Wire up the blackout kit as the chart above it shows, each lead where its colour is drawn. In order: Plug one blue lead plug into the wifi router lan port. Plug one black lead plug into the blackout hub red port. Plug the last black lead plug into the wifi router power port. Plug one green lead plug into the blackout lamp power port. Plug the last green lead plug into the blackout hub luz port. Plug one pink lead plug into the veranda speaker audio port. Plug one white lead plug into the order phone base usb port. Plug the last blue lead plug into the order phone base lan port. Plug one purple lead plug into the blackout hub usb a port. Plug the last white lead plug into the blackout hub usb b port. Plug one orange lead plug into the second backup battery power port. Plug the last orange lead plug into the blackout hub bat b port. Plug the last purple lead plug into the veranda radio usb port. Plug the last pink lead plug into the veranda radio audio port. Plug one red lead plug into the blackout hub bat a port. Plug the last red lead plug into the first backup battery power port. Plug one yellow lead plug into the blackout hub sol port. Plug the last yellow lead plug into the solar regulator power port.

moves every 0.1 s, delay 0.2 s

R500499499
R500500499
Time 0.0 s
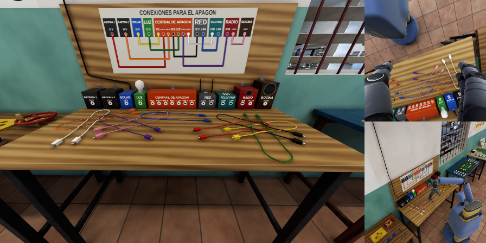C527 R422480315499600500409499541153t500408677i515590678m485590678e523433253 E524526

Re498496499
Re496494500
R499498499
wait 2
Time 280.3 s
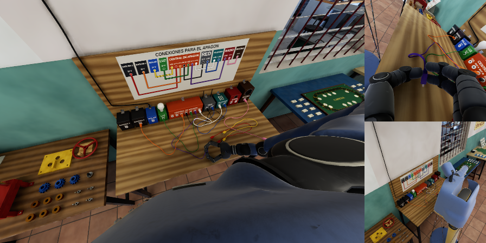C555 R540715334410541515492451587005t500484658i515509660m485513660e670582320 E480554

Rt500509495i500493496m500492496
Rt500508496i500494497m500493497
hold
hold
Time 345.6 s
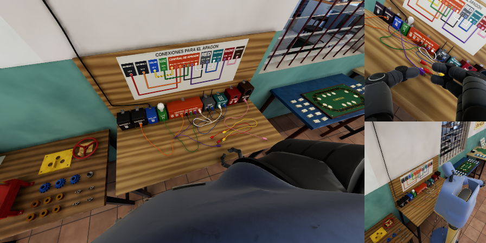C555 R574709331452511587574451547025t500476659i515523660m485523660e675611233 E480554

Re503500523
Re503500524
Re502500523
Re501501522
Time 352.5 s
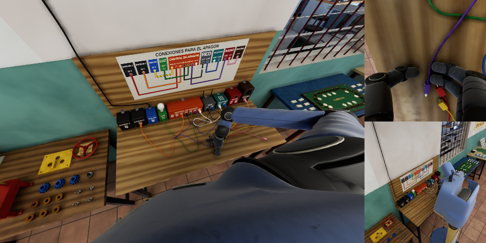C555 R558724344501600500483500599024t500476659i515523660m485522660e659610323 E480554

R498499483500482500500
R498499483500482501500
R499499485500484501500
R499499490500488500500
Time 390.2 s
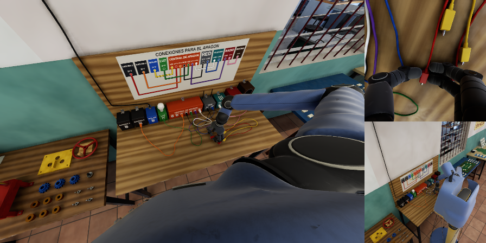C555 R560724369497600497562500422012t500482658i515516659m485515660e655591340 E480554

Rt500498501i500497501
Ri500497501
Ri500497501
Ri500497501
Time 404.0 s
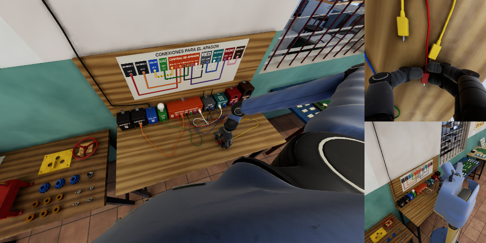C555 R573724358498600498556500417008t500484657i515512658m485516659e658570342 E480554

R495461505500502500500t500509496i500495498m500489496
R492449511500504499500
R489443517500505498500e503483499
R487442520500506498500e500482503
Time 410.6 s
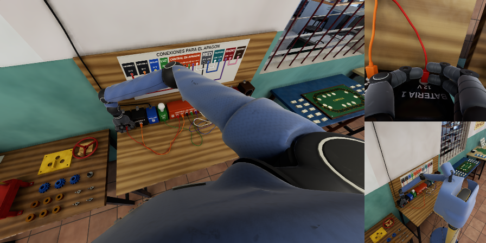C555 R386715382496600502405497467008t500484658i515511658m485516660e489588377 E480554

hold
hold
Ri500496498m500490495
Rt500502498i500502500m500496497
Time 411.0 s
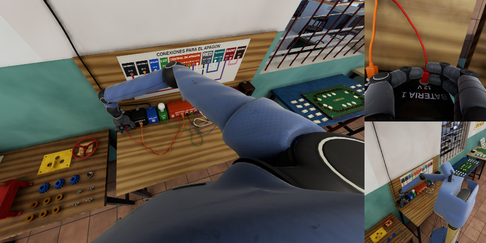C555 R387715381496600502405497468007t500484658i515511658m485516661e490588377 E480554

Rt500494501i500509502m500504499
Rt500492502i500511502m500506500
Rt500492502m500506500
Rt500496500m500504500
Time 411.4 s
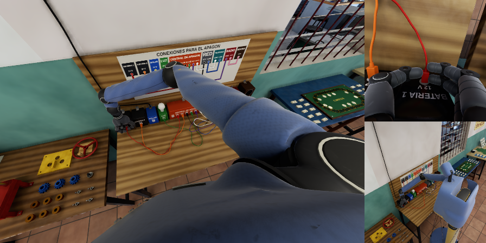C555 R387715381497600502405497468014t500481658i515516659m485518660e490588377 E480554

Rt500499499m500501500
hold
hold
hold
R500493496500499500500
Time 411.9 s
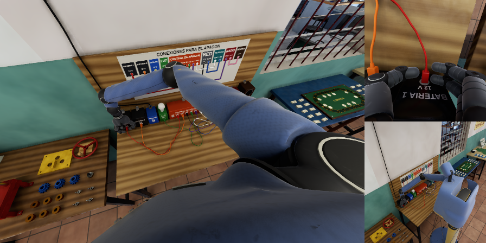C555 R387715381497600502405497468025t500476659i515523660m485523660e490588377 E480554

R502481492500498500500e501488504
R512474485500493499500
R527474478500484498500
R543481481499480498500
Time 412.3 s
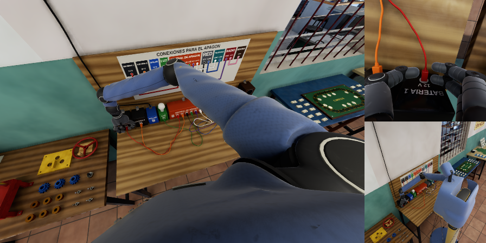C555 R389709378497600502407498463025t500476659i515523660m485523660e493583379 E480554

R556490491499480499500
R562497500499482499500e553489520
R564500502499484499500e551489517
R564500502499484499500e554490515
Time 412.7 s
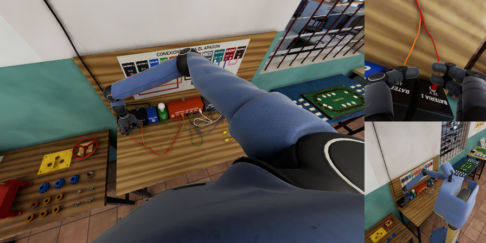C555 R410704374497600501421499439025t500476659i515523660m485523660e511577388 E480554

R563499501499483499500e554492512
R564500501499483499500e556490510
R563499501499484499500
R564499502500484499500
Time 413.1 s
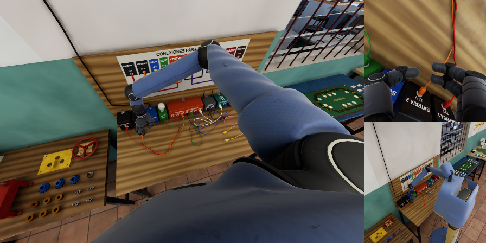C555 R441704374498600500441499419025t500476659i515523660m485523660e535571393 E480554

R563499502500483499500
R563500501499484499500e555491499
R562499502499484499500e556488497
R562499502500484499500e556490494
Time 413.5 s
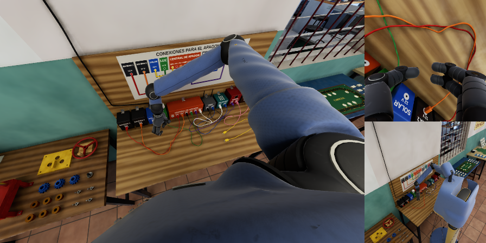C555 R468704375499600500462499407025t500476659i515523660m485523660e559567394 E480554

R562500501500484499500e558492491
R563499501500484500500e561489488
R563499502500484500500
R562499501500484499500
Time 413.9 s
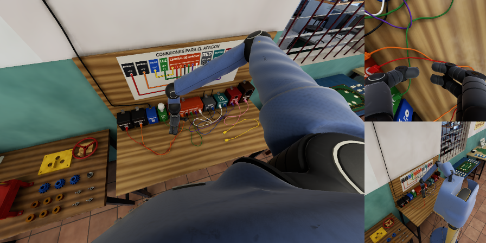C555 R492705377499600500483500401025t500476659i515523660m485523660e584563391 E480554

R562498502500483499500
R562499501500483499500e558491476
R562499502500484500500e558489472
R562499501500484500500
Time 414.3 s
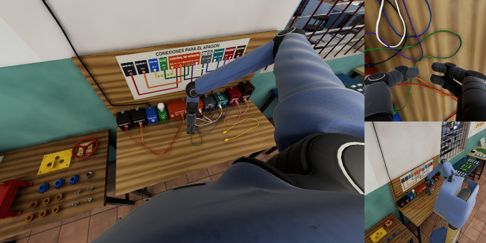C555 R519704378499600500508500400025t500476659i515523660m485523660e610558381 E480554

R562499502500484499500
R562499502501484499500
R562499502501484499500e553495461
R563499501500484500500e550494457
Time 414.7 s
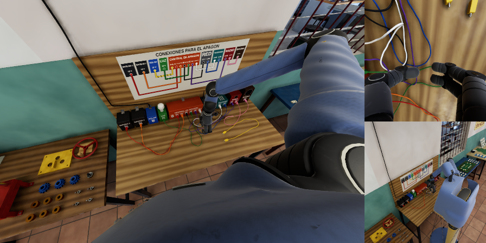C555 R549705379499600500535500406025t500476659i515523660m485523660e634556367 E480554

R562500502500484500500e549497456
R559505502501484500500e543501457
R555515501500485500500
R545522501499489500500
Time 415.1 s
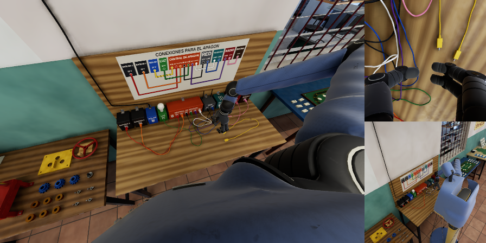C555 R575707380499600500556500417025t500476659i515523660m485523660e654555348 E480554

R530523501500493501500e514517480
R516516500500495501500e510516486
R507506499e504510493
hold
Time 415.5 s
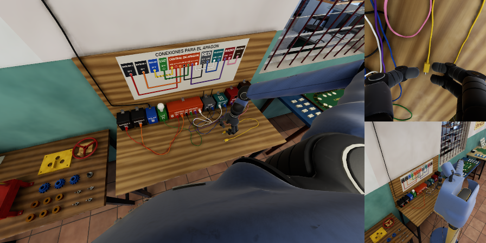C555 R587715381497600498565500424025t500476659i515523660m485523660e661560339 E480554

hold
hold
R499499499
R499500499
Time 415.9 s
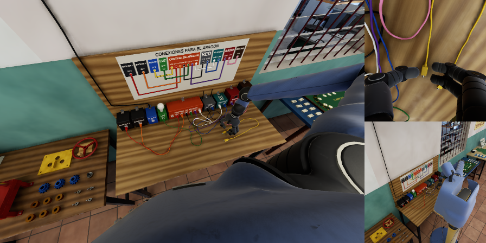C555 R587715381498600498564500424025t500476659i515523660m485523660e661560339 E480554

R499505498
R498511498500499500500e497512502
R499514498e498517500
R500515498e498516500
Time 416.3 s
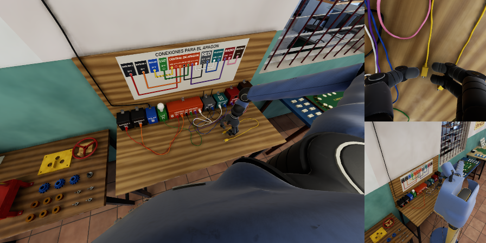C555 R587718381498600498565500424025t500476659i515523660m485523660e661563339 E480554

R499512499501499500500
R499508499
R499504499
Ri500500501
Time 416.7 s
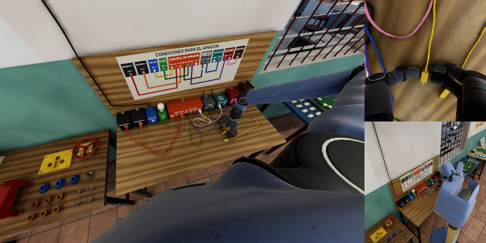C555 R587724381498600498566500425024t500476658i515522659m485522660e660567340 E480554

hold
hold
Rt500505500i500496501m500495500
hold
hold
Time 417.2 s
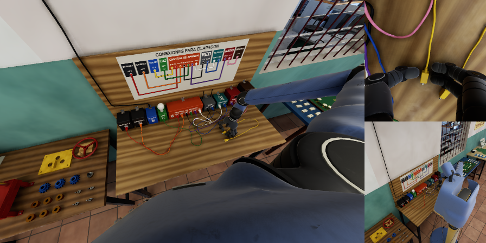C555 R587724381498600498566500425023t500477658i515522659m485521660e660567340 E480554

Rt500503501i500497502m500496501
Ri500497502m500496501
Rt500503501i500496502m500496501
Rt500498500i500496501m500501500
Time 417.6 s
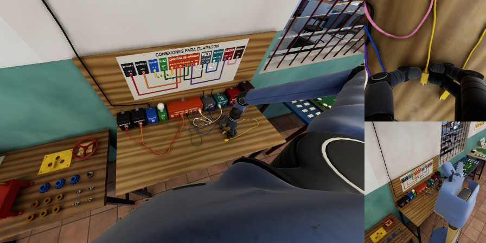C555 R587724381498600498566500425013t500481658i515518659m485516660e660567340 E480554

Ri500496501m500501500
Ri500496501
Ri500496501
Ri500496501
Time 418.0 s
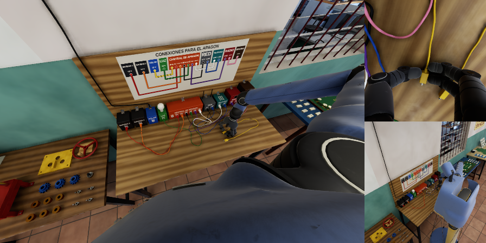C555 R587724381498600498566500425012t500480658i515513659m485516660e660567340 E480554

hold
Ri500496501
hold
Ri500496501
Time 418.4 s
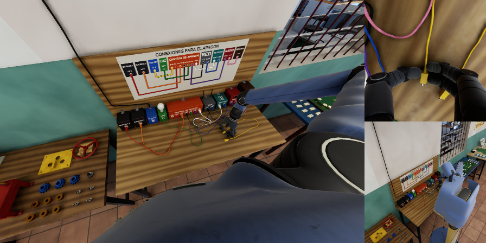C555 R587724381498600498566500425011t500480658i515510659m485516660e660567340 E480554

hold
Ri500496501
hold
Rt500503500i500500501m500499500
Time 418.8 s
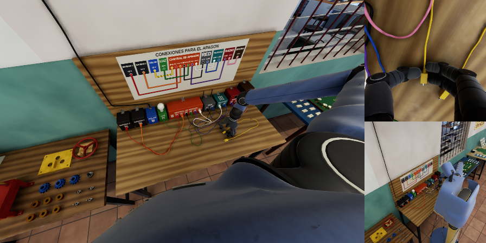C555 R587724381498600499566500425010t500479658i515508659m485516660e660567340 E480554

Rt500507498i500497499m500496498
Rt500511496i500494497m500492497
Rt500511495i500492496m500491496
hold
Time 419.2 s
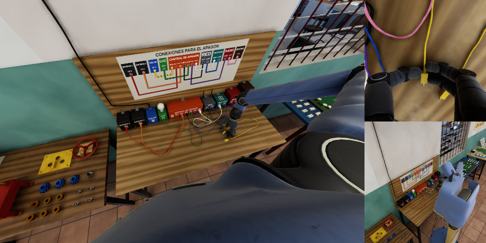C555 R587724381498600499566500425007t500482657i515508659m485515659e660567340 E480554

hold
R499490499500501500500
R496478499500502500500
R485464500500507500500t500508496i500493497m500492497
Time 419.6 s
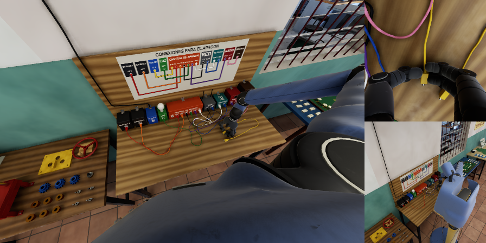C555 R587723381498600498565500424007t500483657i515508659m485515659e660567339 E480554

R472455501501514501500t500509495i500492496
R460452502501519500500t500510495i500491496m500491496
R453455503501522500500e487491519
R447464505502526500500e477493529
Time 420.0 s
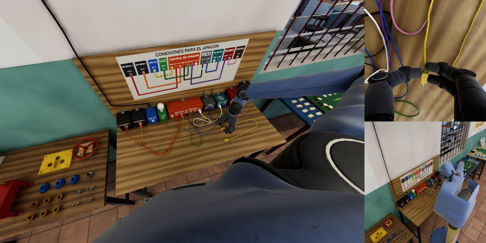C555 R576706382497600501550502414007t500483657i515508660m485515660e661563339 E480554

R443473506502528500500e469497536
R439483505502530499500e458501545
R436492504502531499500e450504549
R435496505502532499500e444506549
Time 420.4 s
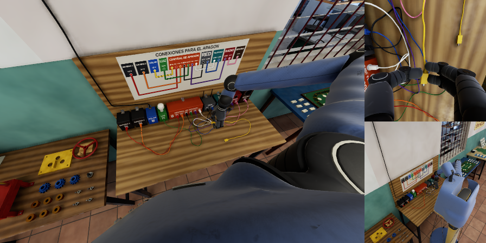C555 R549694385499600506506506400006t500483657i515508660m485515660e648561354 E480554

R436498505502532499500e439509546
R437500505502531499500e435510542
R438503505502531498500e432509540
R439508505502530498500e429512535
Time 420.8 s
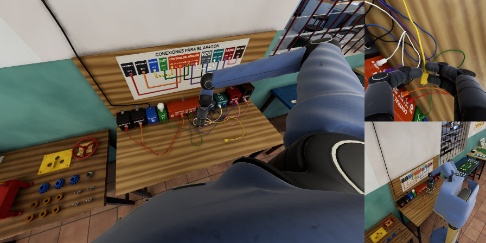C555 R523694387503600508460509409006t500483657i515508660m485515660e621565375 E480554

R440514505502529498500e430516529
R442519505502529498500
R444524506502529497500
R448528512502528497500
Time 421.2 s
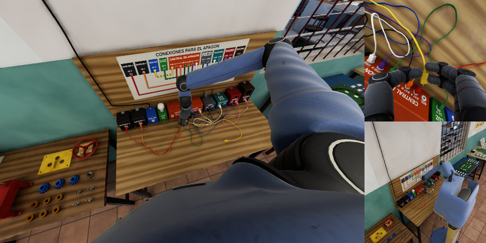C555 R501700390509599508429512431006t500483657i515508660m485515660e590571388 E480554

R454530518503527496500
R467526521503522496500e443510506
R483519521502515496500e454490506
R494509515502508497500e473487504
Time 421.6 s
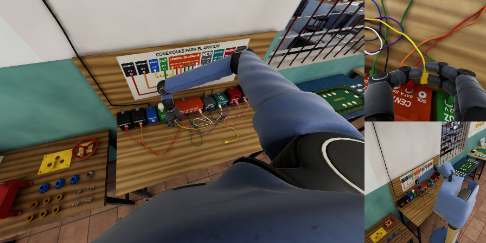C555 R482713397518598505409519463006t500483657i515508660m485515660e562580392 E480554

hold
R501498500t500510496
Rt500507497i500493496m500493497
hold
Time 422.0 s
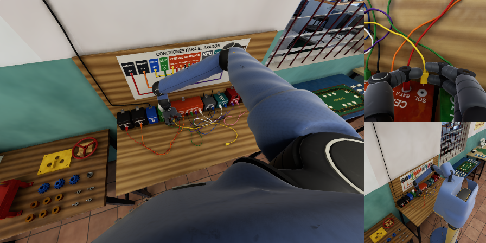C555 R481715401521598505407522470006t500483658i515508660m485515660e555576393 E480554

hold
hold
R498499503
R497498507499499500500
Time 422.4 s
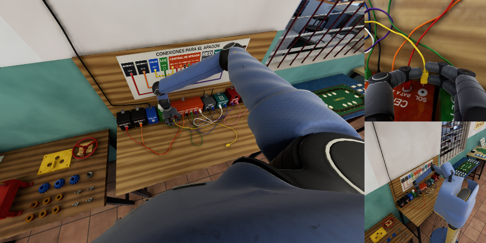C555 R481715401521598505407522470007t500483658i515508660m485515660e555576393 E480554

R497498507
R497497505
R498498504
R498498504
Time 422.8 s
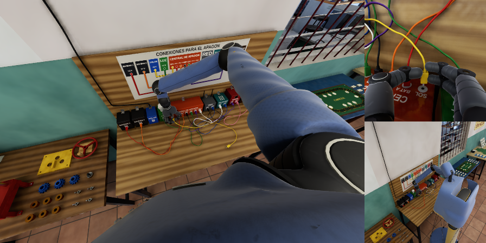C555 R480715404521598504407521469007t500483658i515508660m485515660e554576393 E480554

R498499504
R498498504
R498498504t500508496m500492496
R498498505t500509496i500492496m500491496
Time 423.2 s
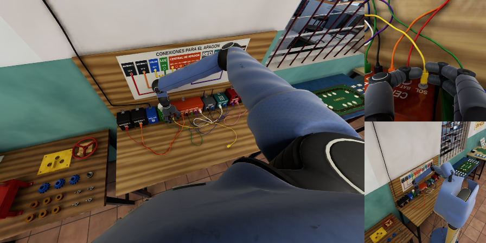C555 R479715406521598504407521469007t500483658i515508660m485515660e553576393 E480554

R497499506t500510495i500491495m500490495
R497499507t500511495i500490495
R497498508
R497498508
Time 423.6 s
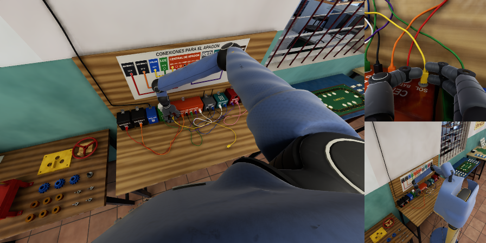C555 R479715408521598504407521469006t500483658i515508660m485515660e552576394 E480554

hold
hold
R499498501
R500498498
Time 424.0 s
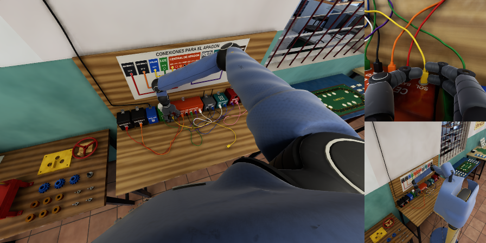C555 R478715409521598504407521469006t500483658i515508661m485515660e552576394 E480554

R500498498
hold
R499498498
hold
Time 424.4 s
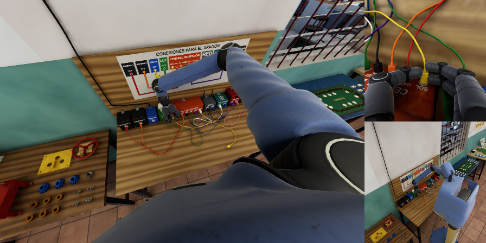C555 R479715408521598504407521469006t500483658i515508661m485515660e553576393 E480554

Rt500508496i500493496m500492496
hold
Rt500507497i500495497m500494497
Rt500501499i500503498m500499498
Rt500495500i500510499m500505499
Rt500494500i500511499m500507499
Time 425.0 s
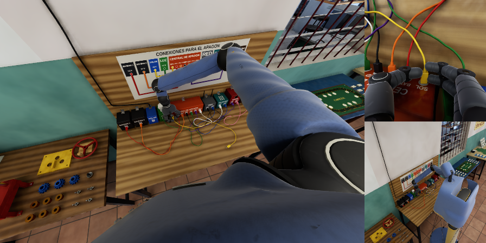C555 R479715408521598504407521469009t500482658i515511660m485516660e553576393 E480554

Rt500494501i500511501m500507500
Rm500504500
Rt500499500i500503500
hold
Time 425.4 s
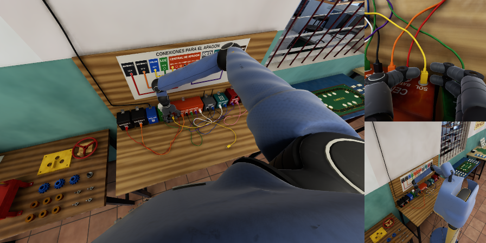C555 R479715408521598504407521469024t500476658i515522660m485523660e553576393 E480554

hold
Rm500500501
R500492496500499501500
R500481491500498502500e507484502
R509473481499492504500e524474502
R524473469497482508500e554476498
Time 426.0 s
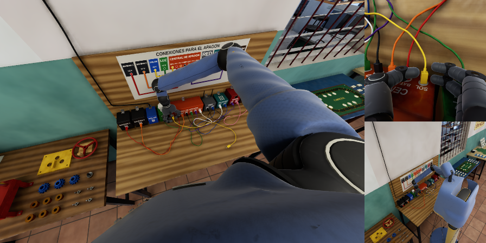C555 R479713407520598504407520468024t500476658i515522660m485523660e555573394 E480554

R542481465496475508500e573483493
R553490467497472506500e570487489
R558497470498471503500
R559500471498472501500
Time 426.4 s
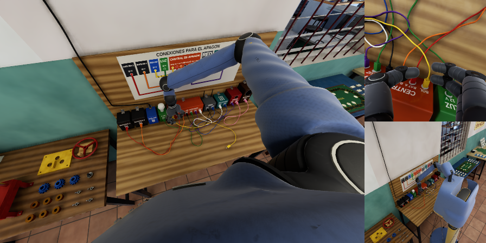C555 R491704395509599506419511443024t500476658i515522660m485523661e580564392 E480554

R559500471498472501500
R557500471498472501500e564496474
R559499471498472501500e565492470
R558499472498472501500
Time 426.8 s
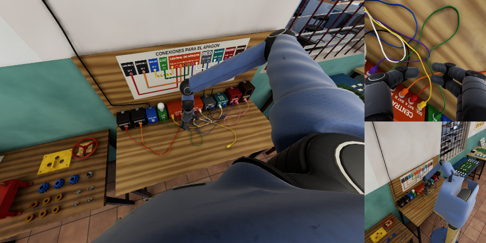C555 R516703383504600506449507414024t500476658i515522660m485523661e607561382 E480554

R558499472498473500500
R558499472498473500500
R558499472498472500500
R557500472498472500500e558498448
